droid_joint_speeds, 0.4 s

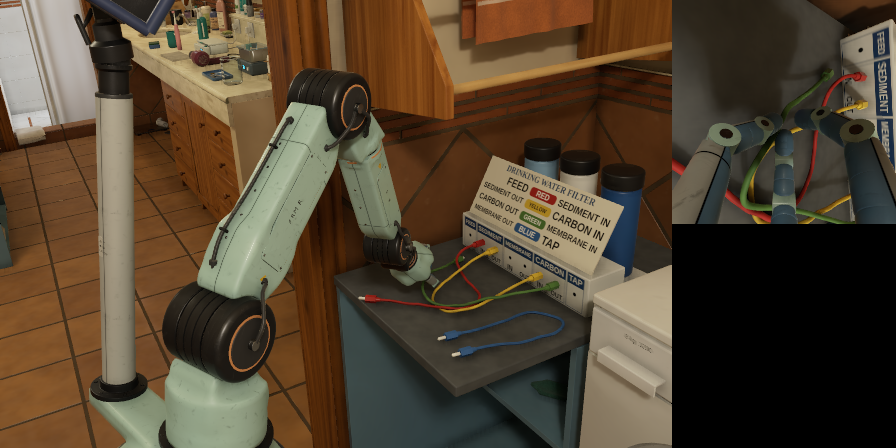R joints -10 30 119 -11 -30 62, 569 139 767, 72 25 -64, 59 -71 38, 12, tips 0 -10 148, 17 10 146, -10 6 148. Torso joints 137. Base. Camera -432 -716 1487, 60 69 -41, 73 -68 -7

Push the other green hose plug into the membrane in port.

[0.09, 0.07, 0.01, -0.85, -0.15, 0.35, 1.00, 0.000, 0.000, 0.000, 0.000, 0.000, 0.000, 0.000, 0.000, 0.000, 0.000, 0.000, 0.000, 0.000]
